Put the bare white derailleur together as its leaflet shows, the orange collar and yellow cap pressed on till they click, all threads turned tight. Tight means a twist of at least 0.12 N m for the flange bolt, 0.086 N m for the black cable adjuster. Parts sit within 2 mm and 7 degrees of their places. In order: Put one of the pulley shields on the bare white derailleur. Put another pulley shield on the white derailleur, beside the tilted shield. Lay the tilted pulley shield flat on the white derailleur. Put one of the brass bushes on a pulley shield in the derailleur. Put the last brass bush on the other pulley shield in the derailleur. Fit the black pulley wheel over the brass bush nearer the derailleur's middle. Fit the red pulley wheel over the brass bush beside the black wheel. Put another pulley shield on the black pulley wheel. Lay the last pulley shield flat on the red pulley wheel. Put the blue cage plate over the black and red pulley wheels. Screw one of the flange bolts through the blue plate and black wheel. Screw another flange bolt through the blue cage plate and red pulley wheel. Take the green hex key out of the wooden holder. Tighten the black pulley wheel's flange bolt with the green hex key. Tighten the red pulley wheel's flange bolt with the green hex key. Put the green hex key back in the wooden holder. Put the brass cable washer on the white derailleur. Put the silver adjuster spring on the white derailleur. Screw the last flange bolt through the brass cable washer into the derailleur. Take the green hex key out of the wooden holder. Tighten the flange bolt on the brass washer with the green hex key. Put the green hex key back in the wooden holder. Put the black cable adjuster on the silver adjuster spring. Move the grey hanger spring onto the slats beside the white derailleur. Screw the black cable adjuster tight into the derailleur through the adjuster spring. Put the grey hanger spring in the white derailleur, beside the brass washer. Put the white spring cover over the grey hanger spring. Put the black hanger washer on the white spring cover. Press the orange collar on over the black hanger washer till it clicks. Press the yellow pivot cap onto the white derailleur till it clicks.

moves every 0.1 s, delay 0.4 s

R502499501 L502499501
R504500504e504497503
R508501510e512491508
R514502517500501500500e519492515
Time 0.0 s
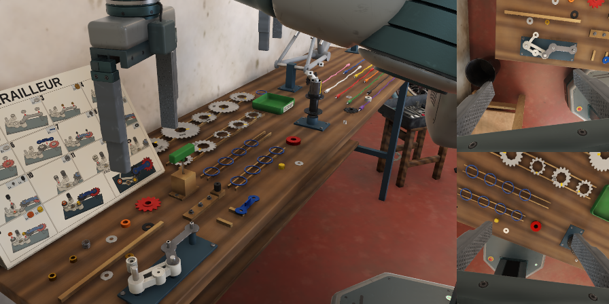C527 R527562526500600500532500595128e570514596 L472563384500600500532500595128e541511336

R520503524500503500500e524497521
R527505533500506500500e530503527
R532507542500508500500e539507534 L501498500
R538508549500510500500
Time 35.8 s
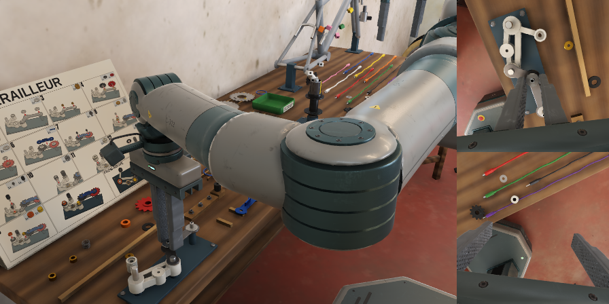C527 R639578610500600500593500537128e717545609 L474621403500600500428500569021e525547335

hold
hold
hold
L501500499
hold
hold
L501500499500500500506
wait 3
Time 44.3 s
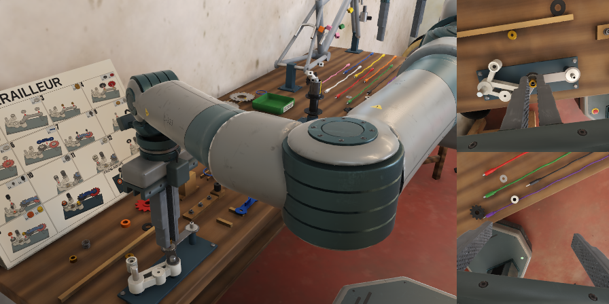C527 R639578610500600500593500537128e716545609 L473620402500600500556500583012e525547335

L501500500
hold
hold
hold
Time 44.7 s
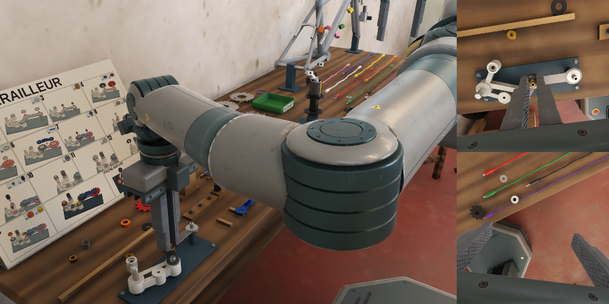C527 R639578610500600500593500537128e716545609 L473621402500600500556500583012e525547335

L501499500500500500510
L501499500500500500506
hold
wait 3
L500498499
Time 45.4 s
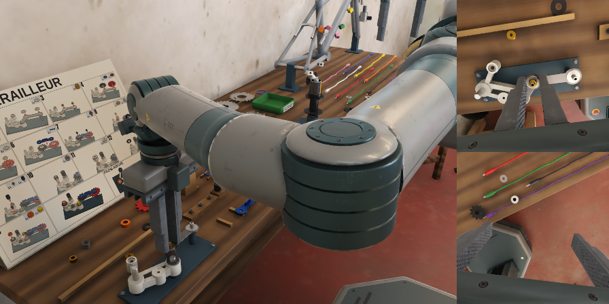C527 R639578610500600500593500537128e716545609 L473621402500600500556500583018e525547335

L500494499
L500488499
L496481500
L488477501
L471480502
L455487504
Re499501500 L441496505e467488530
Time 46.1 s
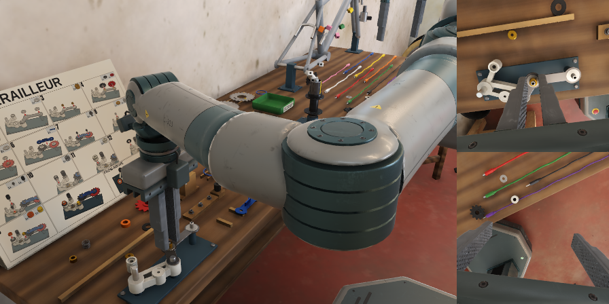C527 R639578610500600500593500537128e716545609 L473618402500600500556500583018e525547335

L434504505e464485537
Re499499500 L430510505e464487541
L431514504499500502500
L438518504
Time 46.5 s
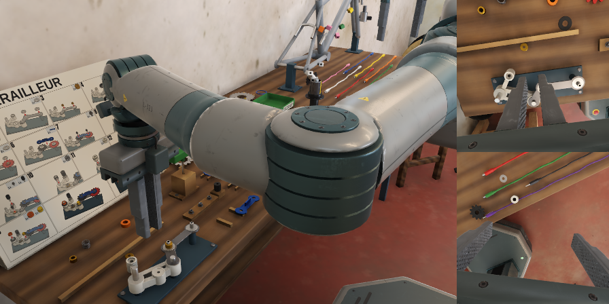C527 R639578610500600500593500537128e716545609 L460613403501600500556499583018e518545340

L449521503
L466521502
L481520501
L493514500
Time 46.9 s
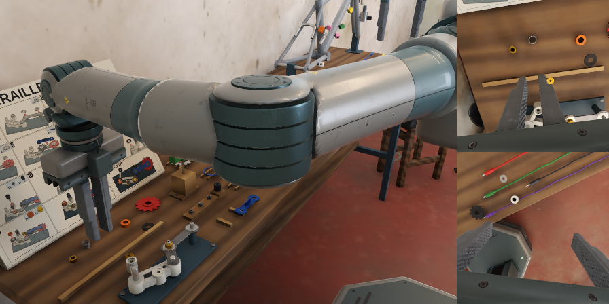C527 R639578610500600500593500537128e716546609 L440617404501600500556499583018e508542350

hold
hold
hold
L500499499
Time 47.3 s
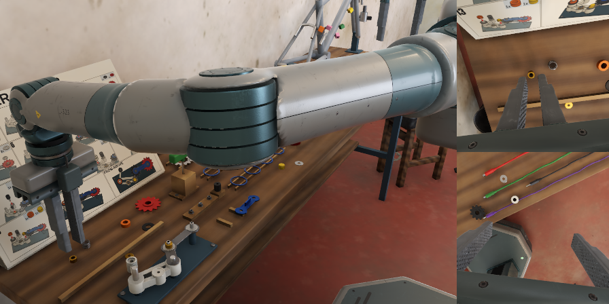C527 R639578610500600500593500537128e717545609 L429624404501600500556500583018e501542360

hold
L500502499
L500509499
L500514499
L500516499
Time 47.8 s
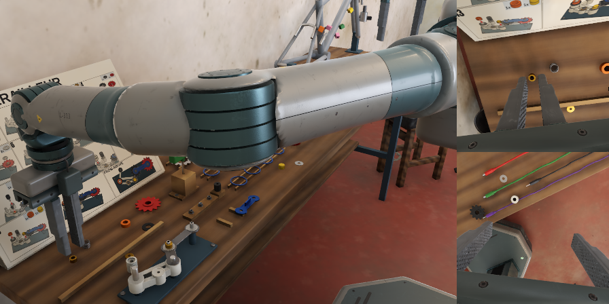C527 R639578610500600500593500537128e717545609 L429625405500600500556501583018e500543361

L501513499
L501509499
L501505500
hold
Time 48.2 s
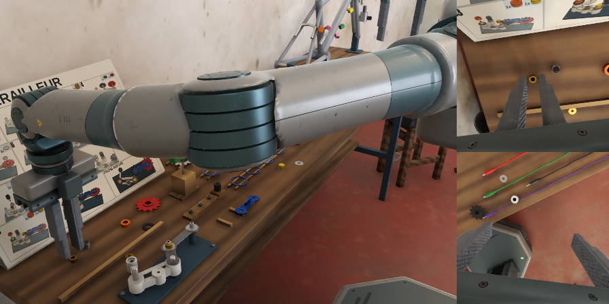C527 R639578610500600500593500537128e717545609 L428628404500600500556501583018e500544361

hold
hold
L501499499500500500491
hold
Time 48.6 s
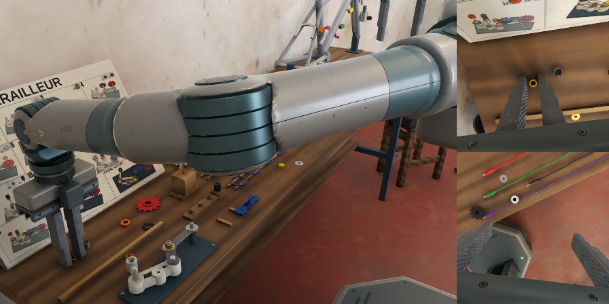C527 R639578610500600500593500537128e717545609 L428631404500600500556501583018e500545361

hold
hold
hold
hold
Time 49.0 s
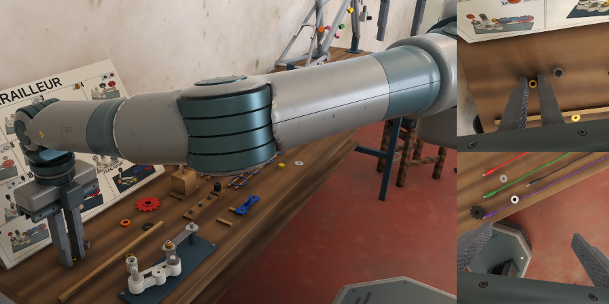C527 R639578610500600500593500537128e717545609 L429632404500600499556501583012e500545361

L501492500
L501484500
L501476500e501491499
L501471500e500489500
L501464500e501488499
L501459500e502487499
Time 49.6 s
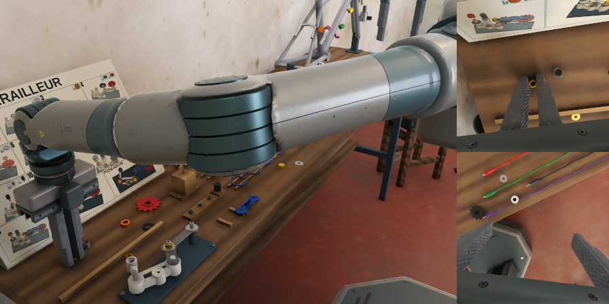C527 R639578610500600500593500537128e717545609 L429631404500600499556501583012e500545361

L501456500
L501458500
L501465500
L501473500
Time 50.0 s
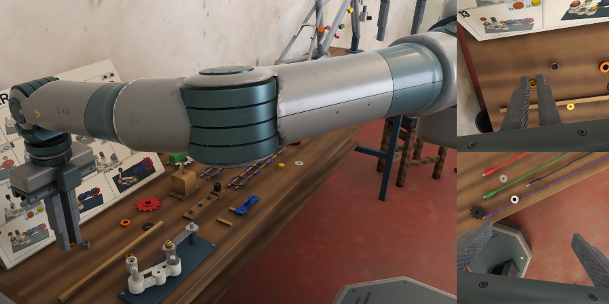C527 R639578610500600500593500537128e717545609 L429619404499600500556501583012e501541360

L501484499
hold
hold
L501498500
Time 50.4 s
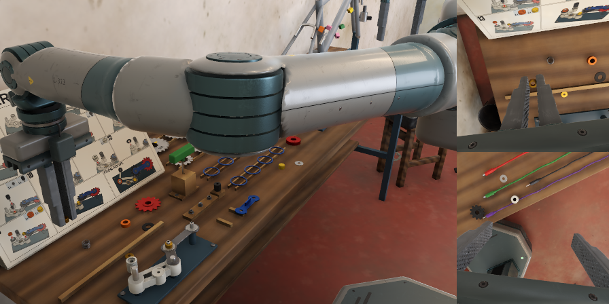C527 R639578610500600500593500537128e716546609 L429608404499600500556501583012e501538360

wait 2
B499497500
B495487499
B490473499
B485460499
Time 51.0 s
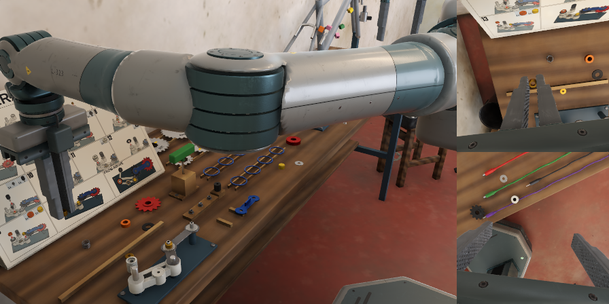C527 R639578610500600500593500537128e716546609 L429606404500600499556501583012e501537360

B481450499
B478444499
B478443500
B479446500
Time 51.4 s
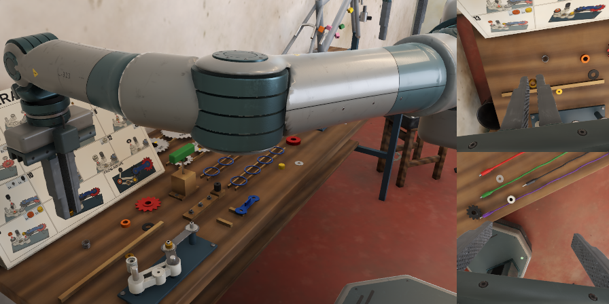C527 R643577612500600501593499537128e721546612 L432607407501600500556500583012e506537363

B482453499
B485463499
B490476499
B496489500
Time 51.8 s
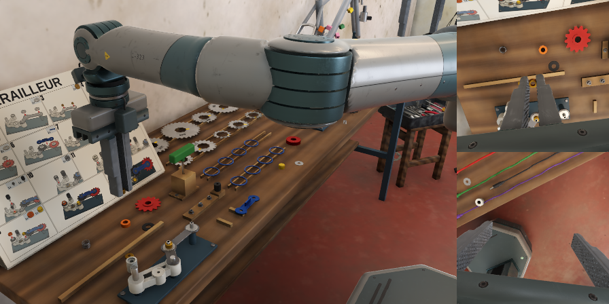C527 R667578629500600500593500537128e746546629 L455605424500600499556501583012e530537381

hold
hold
hold
hold
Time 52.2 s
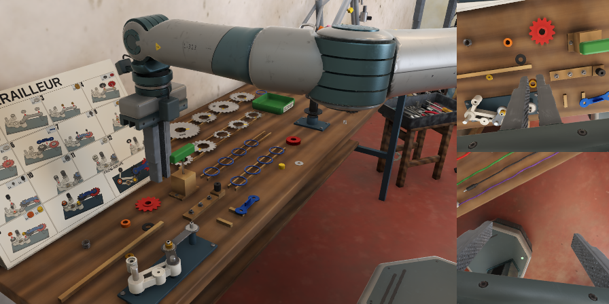C527 R679578637499600500593501537128e756546635 L467605433499600499556501583012e539537387

hold
hold
hold
hold
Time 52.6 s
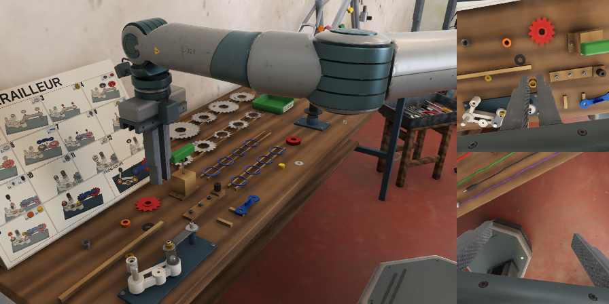C527 R678578637500600500593500537128e756546636 L467606432500600500556500583012e539537388

L506501494
L512503487
L519507478
L524511471
